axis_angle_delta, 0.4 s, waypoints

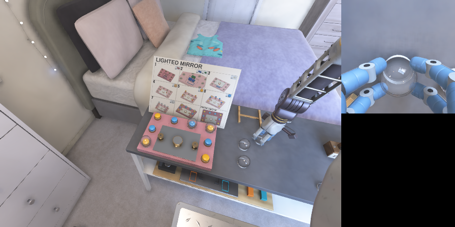R 740 -100 31, 0 0 -100, -76 65 0, 28, tips 19 -21 145, 18 22 146, -18 22 145, -18 -22 146. Base. Camera 247 211 672, 62 18 -76, 28 -96 0

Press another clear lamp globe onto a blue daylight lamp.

position: -0.9 2.4 4.9; gripper: 1.2; thumb: 0.0 2.7 -1.2; index: 0.0 -4.0 -2.1; middle: 0.0 -3.9 -2.1; ring: 0.0 4.0 -2.2
base: 0.0 0.0 0.0
